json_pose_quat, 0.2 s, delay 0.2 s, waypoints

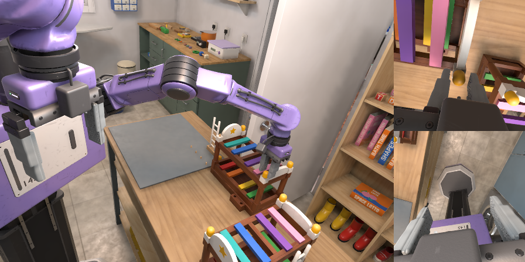R 348 -90 544, 0 0 -100, 0 -100 0, 94. L 573 451 230, 1 0 -100, 87 -49 1, 30. Base. Camera 644 -273 793, -37 76 -54, 87 49 10
{"right": {"position": [0.348, -0.090, 0.544], "rotation": [0.000, 1.000, -0.001, 0.000], "gripper": 0.094}, "left": {"position": [0.573, 0.451, 0.230], "rotation": [0.003, 0.862, 0.507, 0.001], "gripper": 0.030}, "base": [0.000, 0.000, 0.000]}

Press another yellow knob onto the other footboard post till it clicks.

{"right": {"position": [0.347, -0.090, 0.544]}, "left": {"position": [0.573, 0.450, 0.244], "rotation": [0.003, 0.861, 0.508, 0.002]}}
